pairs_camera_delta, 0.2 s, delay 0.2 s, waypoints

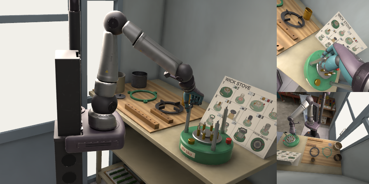R 240 81 1415, -7 93 37, 67 -23 71, 2, tips 13 34 123, 17 59 125, 7 44 68, -9 40 60, -21 40 54. Base. Camera 776, 6 -93 -37

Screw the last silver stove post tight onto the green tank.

position x=+0 y=+0 z=-1 rotation rx=-2.1 ry=+28.4 rz=+10.7 grip=-2 thumb thumb_x=+8 thumb_y=+26 thumb_z=-11 index index_x=+4 index_y=-27 index_z=-13 middle middle_x=+0 middle_y=+0 middle_z=-3 ring ring_x=+0 ring_y=+1 ring_z=-3 little little_x=+0 little_y=+1 little_z=-2 | base forward=+0 left=+0 turn_left=-0.1
